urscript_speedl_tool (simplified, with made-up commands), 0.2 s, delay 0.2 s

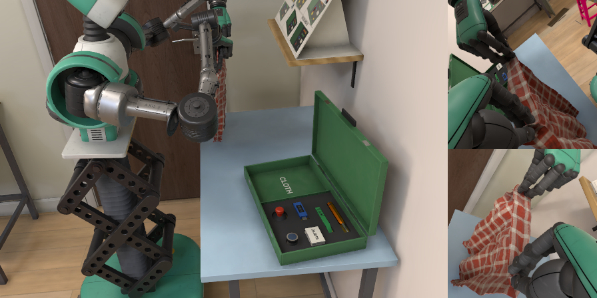R -58 505 1271, 1 100 6, 29 -6 96, 0, tips 14 40 124, 24 50 125, 8 52 126, -10 43 56, -22 42 51. L -58 496 1448, 0 100 -6, -4 6 100, 0, tips 15 -38 125, 23 -52 126, 6 -53 126, -10 -43 56, -22 -42 51. Base. Camera 855, -4 54 84, 100 7 0

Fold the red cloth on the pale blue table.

right: speedl(in_tool([0.000, -0.006, -0.025, -0.01, -0.01, -0.03]), a=5)
right: rq_move(255)
right: set_thumb([0.000, 0.000, 0.000])
right: set_index([0.000, 0.000, 0.000])
right: set_middle([0.000, 0.000, 0.000])
right: set_ring([0.000, 0.000, 0.000])
right: set_little([0.000, 0.000, 0.000])
left: speedl(in_tool([0.008, -0.001, -0.022, 0.01, 0.03, -0.04]), a=5)
left: rq_move(255)
left: set_thumb([0.000, 0.000, 0.000])
left: set_index([0.000, 0.000, 0.000])
left: set_middle([0.000, 0.000, 0.000])
left: set_ring([0.000, 0.000, 0.000])
left: set_little([0.000, 0.000, 0.000])
set_base([0.000, 0.000, 0.00])
